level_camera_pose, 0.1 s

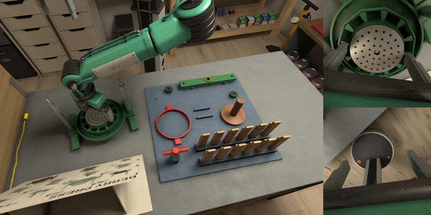R -378 354 667, 0 100 0, -95 0 30, 110. L -258 596 386, 1 100 1, 91 0 -42, 110. Base. Camera 684, -1 83 56, 100 2 0
R405588417500600500405500530110 L436649347501600501591500458110 B500500500

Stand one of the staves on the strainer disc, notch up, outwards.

R406588417500600500405500530110 L437642346501600501591500459110
